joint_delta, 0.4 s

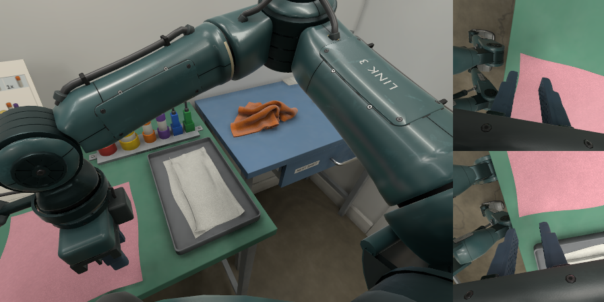R joints 108 5 -100 109 105 -78 9, 311 54 98, 0 -1 -100, 100 2 0, 29. L joints 114 77 -108 135 -83 90 -33, 311 284 99, -1 0 -100, 100 0 -1, 29. Torso joints 301. Base. Head -25 42. Camera 105 -35 436, 67 -31 -67, -42 -91 0

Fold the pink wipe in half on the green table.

R495494496501495505513500 L493503497501491496494500 B500500500
